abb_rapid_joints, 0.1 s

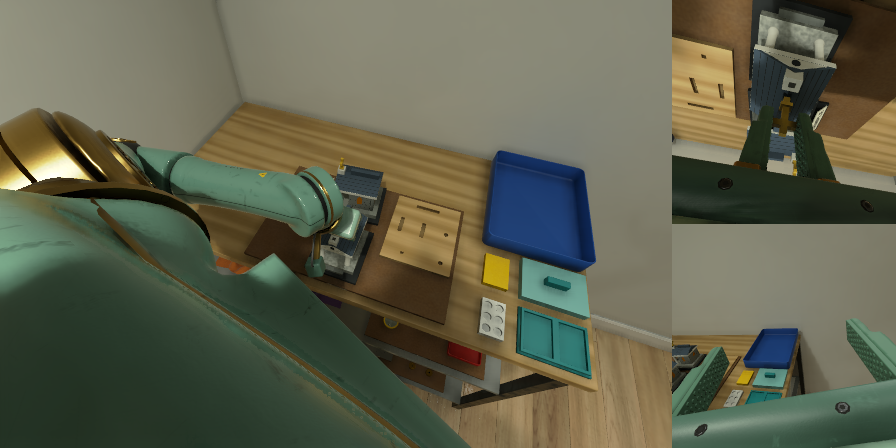R joints -20 46 59 112 -80 79 -76, 357 -467 475, 79 61 -7, 61 -79 9, 110. L joints 9 59 -40 142 58 -116 123, 318 295 180, 42 19 -89, -42 91 0, 21. Torso joints 462. Base. Head 46 55. Camera 81 52 669, 40 41 -82, 71 -70 0
T_ROB_R: MoveAbsJ [-20.4,46.3,59.4,111.6,-79.7,79.4,-76.4], vmax, fine, tool0;
T_ROB_R: g_MoveTo 110.0;
T_ROB_L: MoveAbsJ [9.4,59.5,-40.5,142.0,58.3,-116.0,123.2], vmax, fine, tool0;
T_ROB_L: g_MoveTo 21.0;
Set_torso [462.2];
Set_base [0.0,0.0,0.0];
Set_head [45.6,54.8];

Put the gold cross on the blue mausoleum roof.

T_ROB_L: MoveAbsJ [8.2,60.0,-40.8,141.4,56.2,-113.8,122.3], vmax, fine, tool0;
T_ROB_L: g_MoveTo 12.4;
Set_base [0.0,-0.2,0.0];
